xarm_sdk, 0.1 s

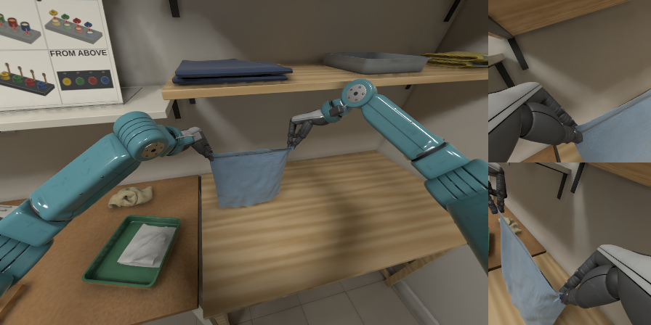R 567 -272 338, -12 32 -94, 90 43 3, 0, tips 9 45 124, 17 51 126, 6 45 63. L 566 -2 342, 14 -45 -88, -98 7 -19, 0, tips 15 -40 126, 16 -54 126, 6 -45 63. Base. Head -12 38. Camera 144 -19 632, 77 -16 -61, -21 -98 0
right.set_servo_cartesian([567.4, -272.1, 338.4, 178.2, -19.9, 115.9])
right.set_gripper_position(0)
right.move_thumb(9.3, 45.1, 124.0)
right.move_index(16.9, 51.4, 125.6)
right.move_middle(6.3, 44.8, 62.7)
left.set_servo_cartesian([565.6, -1.7, 342.0, -167.7, -25.4, -99.6])
left.set_gripper_position(0)
left.move_thumb(14.6, -40.2, 125.9)
left.move_index(16.2, -53.8, 126.2)
left.move_middle(6.3, -45.0, 63.0)
base.move(0.0, 0.0, 0.0)
head.move(-12.0, 38.1)

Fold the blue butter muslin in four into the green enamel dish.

right.set_servo_cartesian([569.6, -271.5, 336.8, 178.1, -19.6, 115.9])
right.move_thumb(18.5, 74.8, 110.0)
right.move_index(23.8, 18.9, 107.6)
right.move_middle(6.4, 44.7, 62.7)
left.set_servo_cartesian([567.7, 0.3, 339.2, -167.8, -25.3, -99.4])
left.move_thumb(18.6, -75.7, 109.0)
left.move_index(23.6, -19.5, 108.2)
left.move_middle(6.3, -45.1, 63.0)
base.move(0.1, 0.0, 0.0)
head.move(-12.1, 38.1)
